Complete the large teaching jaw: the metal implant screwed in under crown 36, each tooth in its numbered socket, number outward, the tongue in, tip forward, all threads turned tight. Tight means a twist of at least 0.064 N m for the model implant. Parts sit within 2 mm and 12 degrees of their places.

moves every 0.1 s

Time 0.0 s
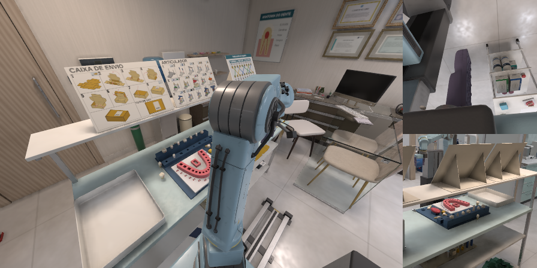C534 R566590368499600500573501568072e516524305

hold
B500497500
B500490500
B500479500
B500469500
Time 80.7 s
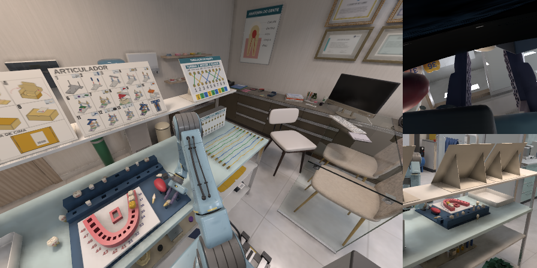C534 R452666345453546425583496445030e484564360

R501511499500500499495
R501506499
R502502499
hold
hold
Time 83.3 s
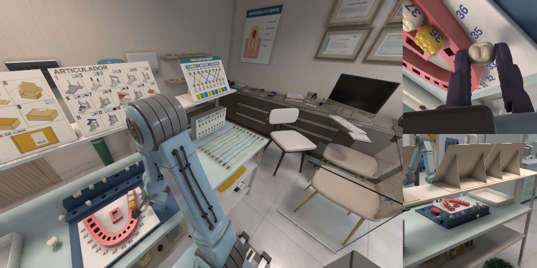C534 R431654335457590505590543502022e475532311

R491493496514496498500e488496469
R492494497513497498500e488498469
R492495497512497498500e487499469
R492495497512497498500e487500469
R493495497512497498500
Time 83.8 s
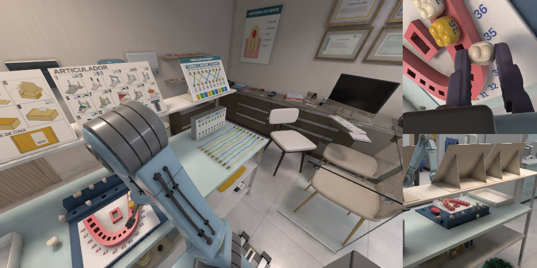C534 R427650333460588524591537517022e469531295

R493495497511497498500
R493494497512497498500
R493495497512497497500
R492496495513497496500
R491496496514497496500
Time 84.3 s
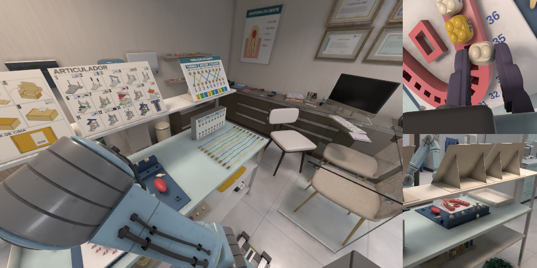C534 R424648331463584539592527529022e461535275

R491495496514497496500
R491496496514497496500
R490499495516497495500
R488502494518497494500
R489504494517497494500
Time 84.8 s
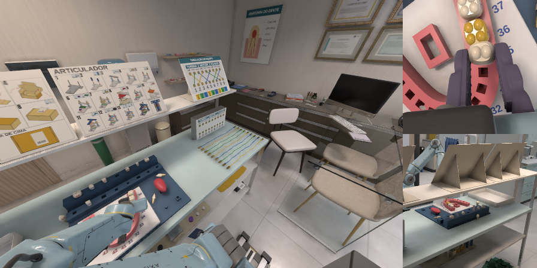C534 R418647329467573560591508540022e450550245

R493509495512497496500
R496512498507499498500
R498508500
hold
hold
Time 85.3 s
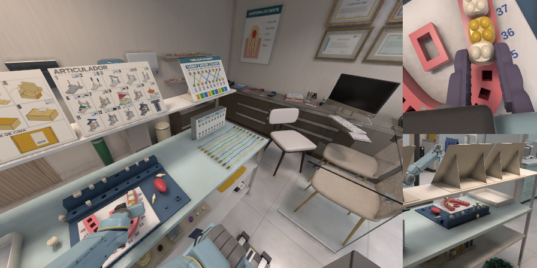C534 R416651327469566568591500542022e444563233

R500501500
R501502500500499499500
R501503500
R500504499
R500505499
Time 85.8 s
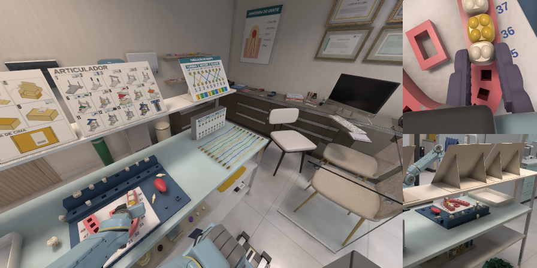C534 R416653327469567568590499543022e444564233

R500506500
R500506501
R500505500
R500505500
R500506500
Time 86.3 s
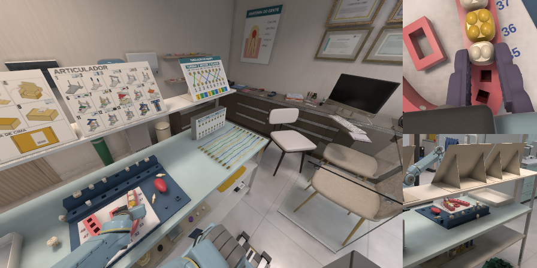C534 R416656327469567568590499543022e441567233

R500506500
R500506499
R500506499
R500506499
R500506499
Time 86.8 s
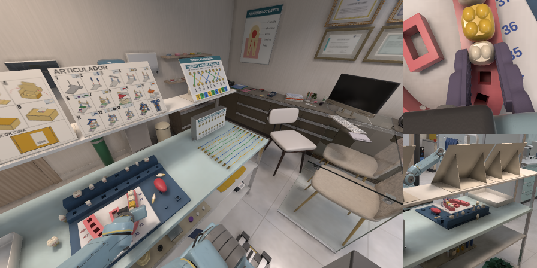C534 R416659328469566568590499543022e439571232

R499505499
R499504499
R500502500
R500500500500500500500
hold
